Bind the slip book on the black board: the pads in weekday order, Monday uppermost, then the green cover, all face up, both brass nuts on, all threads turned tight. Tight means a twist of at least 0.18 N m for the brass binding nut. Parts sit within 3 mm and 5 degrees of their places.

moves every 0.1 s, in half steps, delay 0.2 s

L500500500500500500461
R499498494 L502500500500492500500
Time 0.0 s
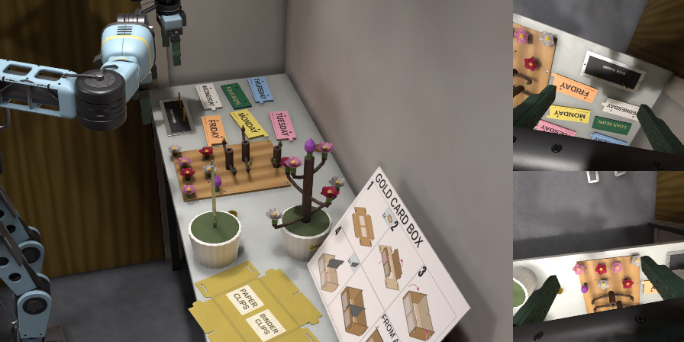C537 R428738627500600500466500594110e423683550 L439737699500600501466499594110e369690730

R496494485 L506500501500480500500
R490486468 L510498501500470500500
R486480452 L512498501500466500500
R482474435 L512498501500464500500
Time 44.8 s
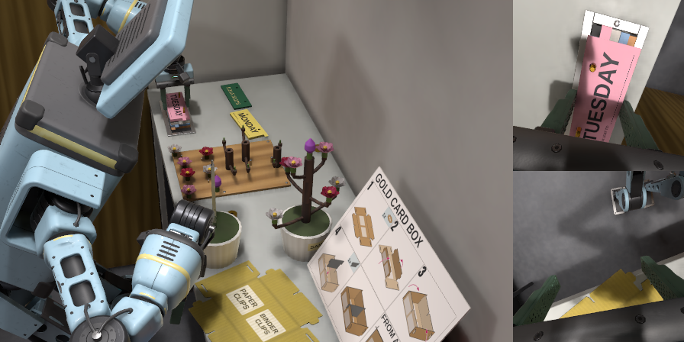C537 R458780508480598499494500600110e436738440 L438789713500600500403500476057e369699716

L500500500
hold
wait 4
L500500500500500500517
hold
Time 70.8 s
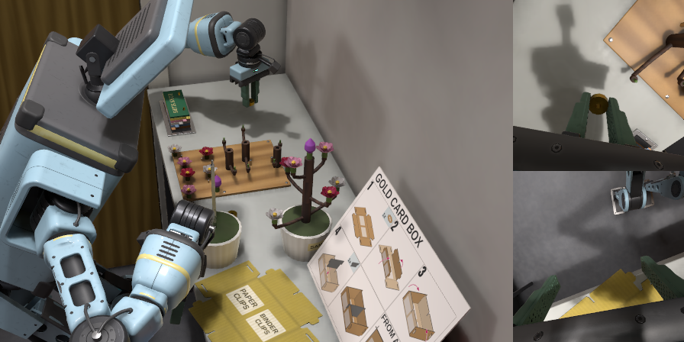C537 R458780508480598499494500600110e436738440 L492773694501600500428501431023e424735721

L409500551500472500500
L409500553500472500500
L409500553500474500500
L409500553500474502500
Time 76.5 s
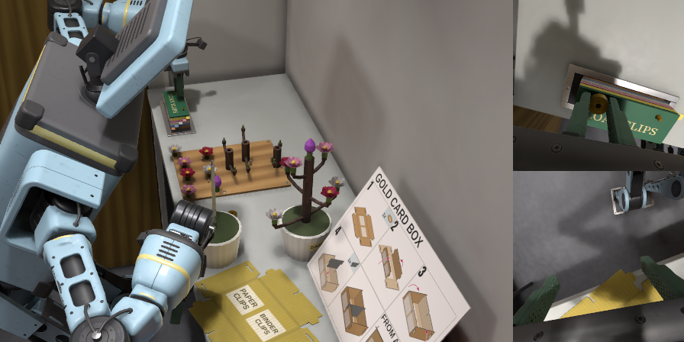C537 R458780508480598499494500600110e436738440 L440783725500600500525500403023e364715718

hold
hold
L500502500500498500513
hold
hold
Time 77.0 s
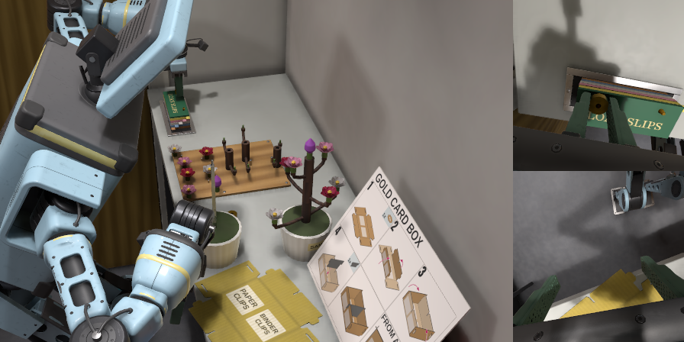C537 R458780508480598499494500600110e436738440 L440783725500600500520500402023e364715718

hold
L498500500500492498500
L500500500500456498500e496508500
L500498500500418500500
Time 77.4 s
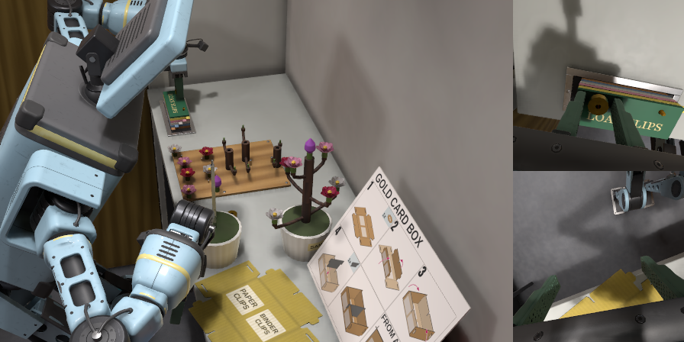C537 R458780508480598499494500600110e436738440 L440783725500600500520500402036e364715718

L502498500498398500500
L500500500498394500500
L500498500500394500500e500500500
L498500500500394500500
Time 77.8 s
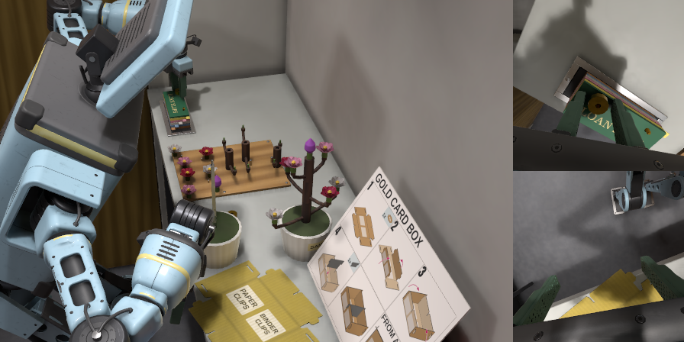C537 R458780508480598499494500600110e436738440 L440783725500600500565500424036e364715718

L500500500500394500500
L500500500500394500500e500498500
L500500500500394500500
L500498500500394500500
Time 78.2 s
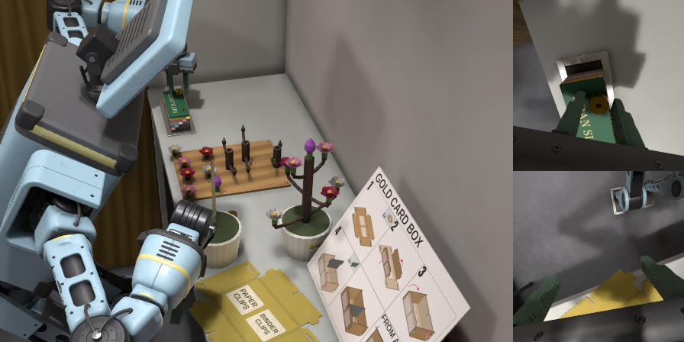C537 R458780508480598499494500600110e436738440 L440783725500600500600500492036e364714718

L500498500498394500500e500498500
L500500498498394500500
L500500498500392500500
L500500500500394500500e500500500
